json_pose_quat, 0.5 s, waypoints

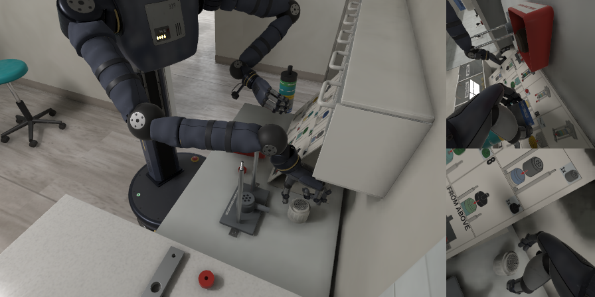R 698 -20 76, 14 -13 -98, 66 75 0, 72, tips 15 3 125, 24 90 125, 6 90 125, -10 40 66, -21 39 59. L 419 263 114, 74 59 -34, -62 78 0, 49, tips 16 -14 125, 20 -78 125, 4 -78 125, -12 -77 122, -27 -76 109. Camera 865 -474 661, -53 51 -68, 69 72 0
{"right": {"position": [0.698, -0.020, 0.076], "rotation": [0.087, 0.354, 0.931, -0.036], "gripper": 0.072, "thumb": [0.015, 0.003, 0.125], "index": [0.024, 0.090, 0.125], "middle": [0.006, 0.090, 0.125], "ring": [-0.010, 0.040, 0.066], "little": [-0.021, 0.039, 0.059]}, "left": {"position": [0.419, 0.263, 0.114], "rotation": [0.544, -0.271, 0.771, 0.188], "gripper": 0.049, "thumb": [0.016, -0.014, 0.125], "index": [0.020, -0.078, 0.125], "middle": [0.004, -0.078, 0.125], "ring": [-0.012, -0.077, 0.122], "little": [-0.027, -0.076, 0.109]}}

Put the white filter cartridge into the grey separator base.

{"right": {"position": [0.698, -0.020, 0.047], "rotation": [0.087, 0.353, 0.931, -0.036]}, "left": {"gripper": 0.035, "thumb": [0.014, -0.045, 0.118], "index": [0.021, -0.062, 0.123], "middle": [0.005, -0.069, 0.123], "ring": [-0.012, -0.074, 0.121], "little": [-0.026, -0.074, 0.109]}}
